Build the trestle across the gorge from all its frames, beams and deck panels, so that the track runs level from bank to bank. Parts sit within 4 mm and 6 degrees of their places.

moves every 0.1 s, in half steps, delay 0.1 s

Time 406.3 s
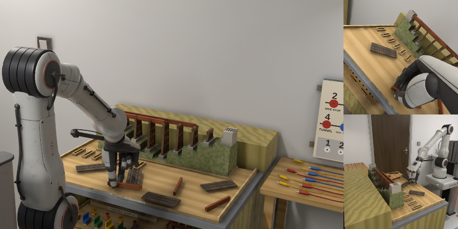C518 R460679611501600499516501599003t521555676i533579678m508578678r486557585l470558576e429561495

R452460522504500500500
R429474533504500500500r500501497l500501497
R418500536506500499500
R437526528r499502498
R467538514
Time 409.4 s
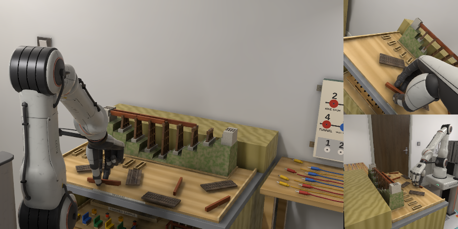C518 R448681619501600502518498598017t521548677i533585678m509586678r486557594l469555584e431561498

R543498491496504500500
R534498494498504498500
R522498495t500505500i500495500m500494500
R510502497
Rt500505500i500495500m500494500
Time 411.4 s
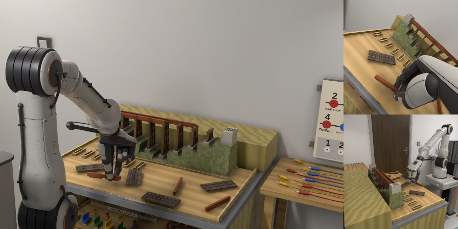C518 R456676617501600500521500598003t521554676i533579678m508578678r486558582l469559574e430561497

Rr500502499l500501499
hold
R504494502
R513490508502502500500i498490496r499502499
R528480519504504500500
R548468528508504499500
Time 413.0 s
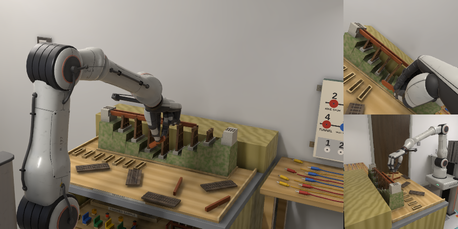C518 R497649645508597521533477591000t523559675i533574676m508577678r485561580l469560572e437561512

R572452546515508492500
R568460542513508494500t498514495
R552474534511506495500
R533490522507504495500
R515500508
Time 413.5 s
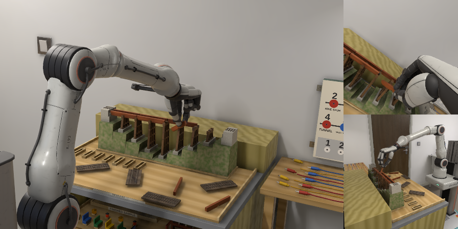C518 R515640656514594530538467586000t523558675i533573676m509577678r485561580l469560572e444563521

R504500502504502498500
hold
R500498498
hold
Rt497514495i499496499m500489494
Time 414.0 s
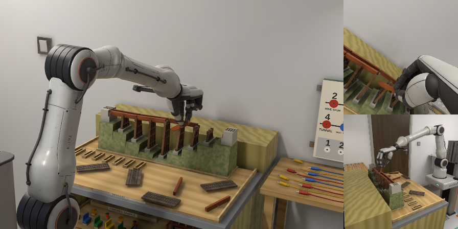C518 R516640657516594531538465586000t523558675i533573676m509578678r485561580l469560572e444564523

R498498496
R493498493
R491498489
R488498487
R488500485
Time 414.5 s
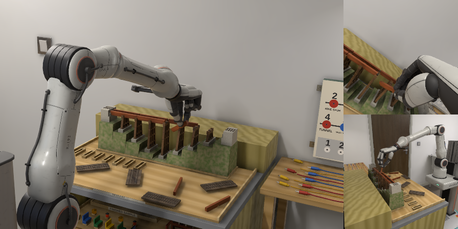C518 R515640656516594531538465585000t523558676i532573676m510578678r485561580l469560572e444563521

R488500483
R487498475500498502500
R482500466502498504500
R481500462502498504500
R481502458502498504500
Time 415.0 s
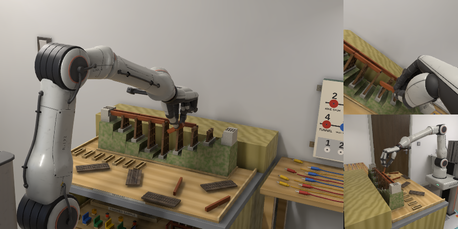C518 R511640650514593533538464585000t523558676i532573676m510578678r485561580l469560572e440562516

R481504460503498506500
R481506458503496506500
R485514460505494507500
R490524465508494513500
R497534472510492515500
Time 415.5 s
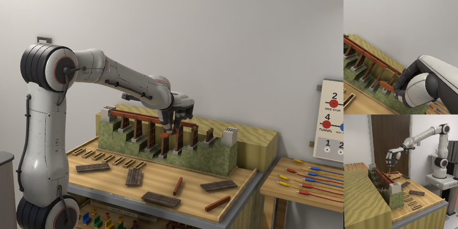C518 R506643639508593537537463585000t523558676i532573676m510578678r485561580l469560572e435561508

R502540480512490517500
R506542483514490518500
R508542485514490518500
R507542487514490516500
R507544487512488517500
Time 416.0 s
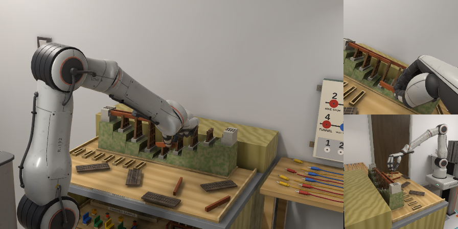C518 R505653635490587548536458583000t523558676i532573676m510578678r485561580l469560572e440561511

R507542487512490517500
R505534489510492513500
R501522492507494509500
hold
hold
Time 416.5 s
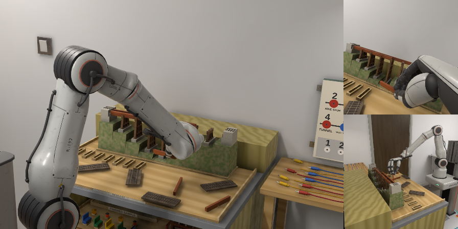C518 R506662633476580555535455582000t523558676i532573676m510578678r485561580l469560572e450564518

hold
hold
hold
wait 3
R500508498500500504500
R500520498503502506500
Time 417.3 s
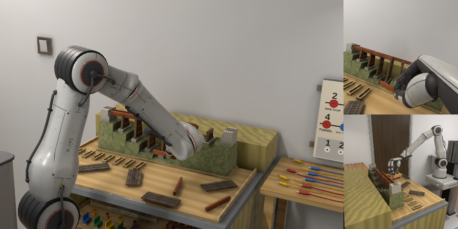C518 R506662633476580554535455582000t523558676i532573676m510578678r485561580l469560572e451564518

R502532500503502510500
R500538502504502514500
R502544502504502514500
R502542502505502511500
R502534500505502507500
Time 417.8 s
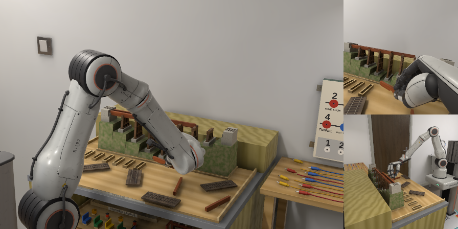C518 R506672634469576557541457580000t523558676i532573676m510578678r485561580l469560572e458567523

R500530500502502504500
R498522498500502502500
R498518498
R500508498
Rt496514495
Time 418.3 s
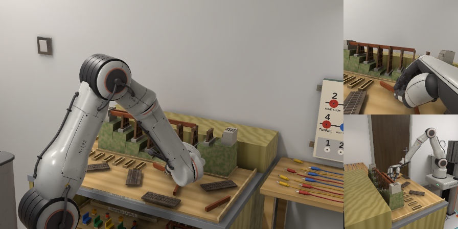C518 R506679634467574559544457579000t523558676i532573676m510578678r485561580l469560572e463570527

hold
hold
R500502498
R498506498
R498506498
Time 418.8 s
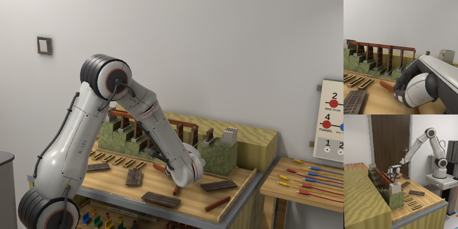C518 R506680634467574559544457579000t523558676i532573676m510577678r485561580l469560572e464570528

R498506498t497510496i499497499m499492496
Rt499504499i500499500m500497499
Rt500499500i500501500m500501500
Rt500499500i500502500m500501500
Rt500498500i500502500m500502500
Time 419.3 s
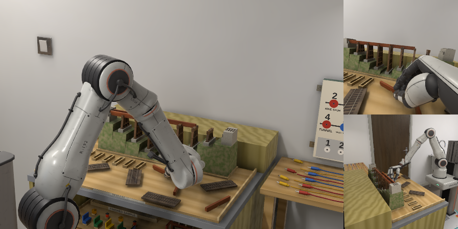C518 R505681634467574559544457579000t523556676i532574676m510579678r485561580l469560572e464571528

Rt500498500i500503500m500502500
Rt499494500i500506501m500506500r500499502l500499502
Rt499494500i501507501r500500505l500500504
Rt499495500i501506501r500497508l500498505
Rt499496501i501504501m499501500r500499504l502497508
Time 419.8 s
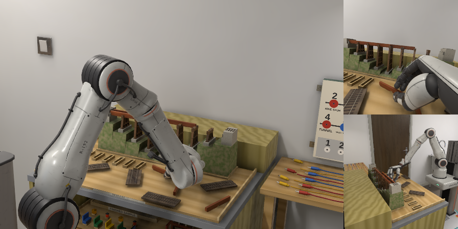C518 R505681634467574559544457579011t523551676i533581677m510585678r485561583l468559575e464571528

Rt498496501r501496506l502496505
Rt498495501i500502500r500498507l501499503
R500500498t498495501i500501500r500498505l500500503
Rr500500503
Rt498494501r500501501
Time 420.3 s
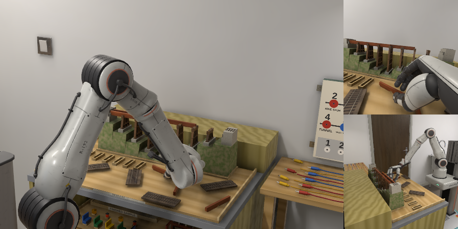C518 R506681634467574559544457579014t522550676i533585678m509585678r486556593l469556583e464571528

R500498498i500501500l501499501
R500490498t497493502
R498482498498500500500
R498476500492506497500t498496501
R496474502485512494500t501502500
R495480505479516490500t502504499
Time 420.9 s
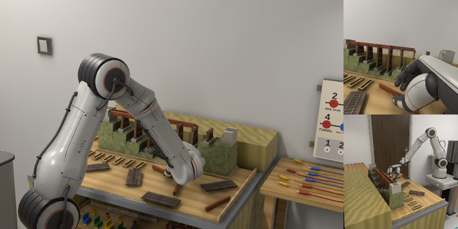C518 R506678634468576557545459579021t520543678i533586678m509585678r486557594l470555585e461569526

R495488505474518489500
R495492505474518489500
R495494507473518491500
R495496507473516491500
R497494504475514491500
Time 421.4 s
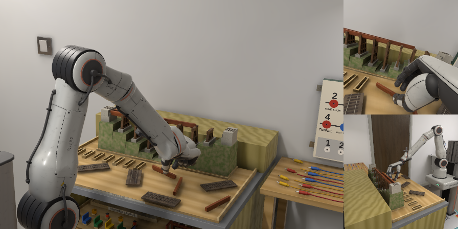C518 R505676635482589542555474579017t521547677i533586678m509585678r486557594l470555585e448564521

R498494502481512492500
R500494502487508493500
R498496502492506497500
R498498502494504499500
R498500500492504499500
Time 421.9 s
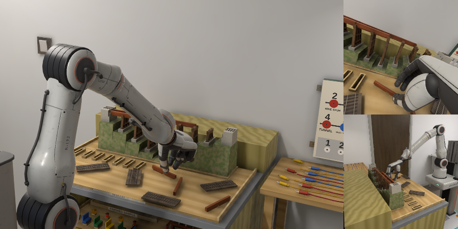C518 R506675635491595528561483577017t521547677i533586678m509585678r486557594l470555585e444563519

R500498500492504497500
R500496500494504497500
R500498500494504499500
R500500500492504499500
R500500500492504499500
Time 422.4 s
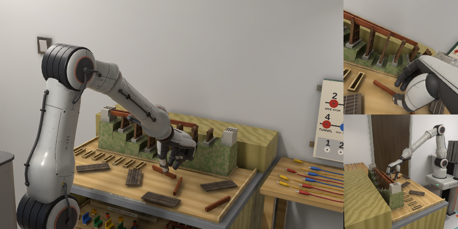C518 R506675636494597523564486576017t521547677i533586678m509585678r486557594l470555585e443563520

R500498500492504499500
R500498498492504499500
R498498500492504497500
R498498502488504497500
R500498504483506496500
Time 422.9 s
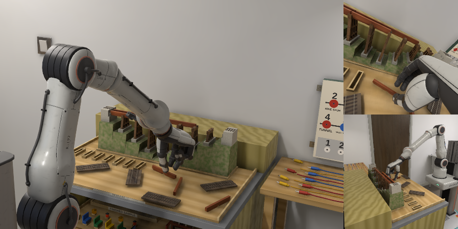C518 R505675636496599515566491574017t521547677i533586678m509585678r486557594l470555585e443563522

R502498504477510495500
R500496504479510494500
hold
R500498498496500498500
hold
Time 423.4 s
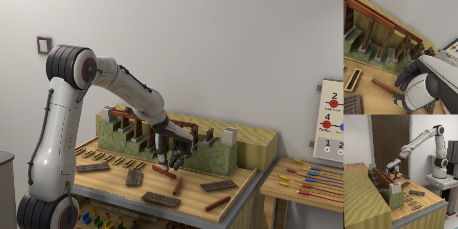C518 R506675636499600500571500571017t521547677i533586678m509585678r486557594l470555585e444564526

hold
R500510498
R500520500
R500526498
R500522498t500503500i500497500m500497500
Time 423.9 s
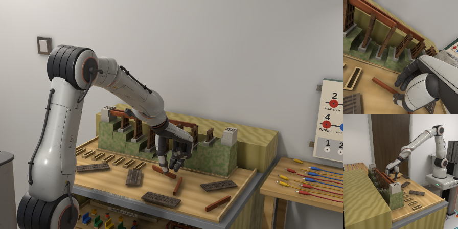C518 R506677636500600499570501571017t521547677i533586678m509585678r486557594l470555585e444565528

R502514498t500505500i500495500m500494500
R502506498t500505500i500495500
Rt500505500i500495500m500494500
Rt500505500i500495500m500494500
Rt499500500i500494500m500499500
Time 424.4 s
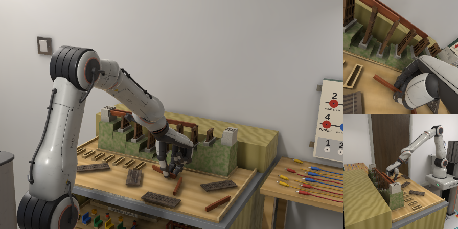C518 R506681636500600499571501571007t522552677i534580678m509579679r486557594l470555585e445565529

Rt500505498i500498499m500497498
Rt501514495i499496497m500494496r500500497l500501497
R500500498t502521492i498494496m499491495r500500496l501500496
Rt502521492i498491496m499490495r500500496l501501496
Rt502519493r500500496l501501496
